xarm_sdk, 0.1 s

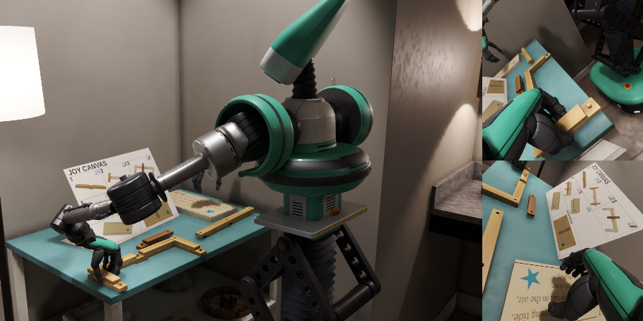R 627 -255 110, 0 -1 -100, 42 91 -1, 60, tips 15 9 124, 21 84 125, 4 84 125, -12 85 122, -27 87 109. L 416 361 26, -2 -1 -100, 9 100 -1, 23, tips 15 -24 124, 21 -63 126, 4 -62 125, -12 -59 122, -28 -58 109. Base. Camera -706 1076 676, 64 -73 -23, -75 -66 1
right.set_servo_cartesian([626.6, -254.9, 109.7, -179.6, 0.2, 155.1])
right.set_gripper_position(531)
right.move_thumb(14.6, 9.2, 124.2)
right.move_index(20.6, 84.0, 125.4)
right.move_middle(4.3, 84.3, 125.3)
right.move_ring(-12.4, 84.7, 121.8)
right.move_little(-27.4, 87.0, 109.4)
left.set_servo_cartesian([416.4, 361.3, 25.6, -179.6, -1.0, 174.9])
left.set_gripper_position(207)
left.move_thumb(14.7, -23.8, 124.5)
left.move_index(20.6, -62.9, 126.1)
left.move_middle(4.2, -61.6, 125.2)
left.move_ring(-12.3, -59.0, 121.8)
left.move_little(-27.9, -58.3, 109.2)
base.move(0.0, 0.0, 0.0)

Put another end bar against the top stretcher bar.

right.set_servo_cartesian([626.8, -255.0, 109.5, -179.6, 0.2, 155.1])
right.move_thumb(14.7, 8.5, 124.2)
right.move_middle(4.4, 84.5, 125.3)
right.move_ring(-12.1, 84.2, 121.7)
right.move_little(-27.2, 86.6, 108.7)
left.set_servo_cartesian([417.2, 360.6, 23.2, -179.6, -1.0, 174.9])
left.set_gripper_position(76)
left.move_thumb(14.8, -39.5, 120.9)
left.move_index(20.3, -53.7, 123.5)
left.move_middle(4.4, -58.6, 124.0)
left.move_ring(-12.6, -56.6, 120.9)
left.move_little(-27.8, -58.3, 109.2)
